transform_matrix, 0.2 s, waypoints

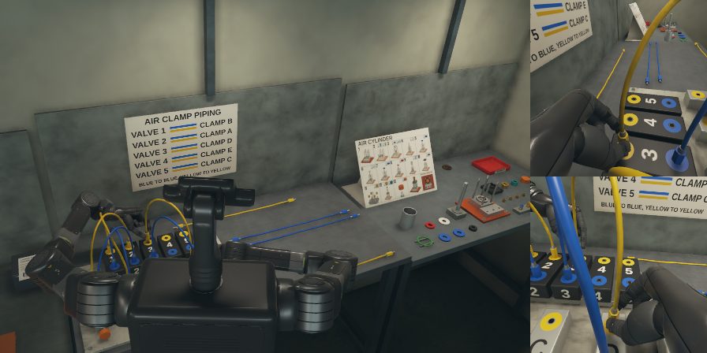R 452 96 88, 5 59 -81, 97 17 18, 2, tips 16 35 125, 16 59 127, 6 45 62, -10 43 56, -22 42 50. L 565 269 108, -24 -54 -80, -81 57 -14, 1, tips 15 -36 124, 16 -60 126, 7 -45 63, -10 -43 56, -22 -42 51. Base. Camera -682 -73 1110, 86 -4 -52, -1 -100 5
right matrix: -0.246 0.968 0.045 0.452 0.788 0.173 0.591 0.096 0.565 0.181 -0.805 0.088; gripper: 0.002; thumb: 0.016 0.035 0.125; index: 0.016 0.059 0.127; middle: 0.006 0.045 0.062; ring: -0.010 0.043 0.056; little: -0.022 0.042 0.050
left matrix: -0.536 -0.809 -0.242 0.565 -0.616 0.570 -0.544 0.269 0.578 -0.142 -0.803 0.108; gripper: 0.001; thumb: 0.015 -0.036 0.124; index: 0.016 -0.060 0.126; middle: 0.007 -0.045 0.063; ring: -0.010 -0.043 0.056; little: -0.022 -0.042 0.051
base: 0.000 0.000 0.000

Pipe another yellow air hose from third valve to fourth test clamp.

right matrix: -0.227 0.974 0.017 0.455 0.811 0.179 0.557 0.098 0.540 0.140 -0.830 0.084; gripper: 0.000; thumb: 0.018 0.054 0.118; index: 0.019 0.041 0.120; ring: -0.010 0.043 0.055; little: -0.022 0.042 0.051
left matrix: -0.546 -0.806 -0.227 0.564 -0.625 0.573 -0.531 0.268 0.558 -0.148 -0.817 0.104; gripper: 0.000; thumb: 0.017 -0.052 0.119; index: 0.018 -0.044 0.121; middle: 0.007 -0.045 0.062; little: -0.022 -0.042 0.050
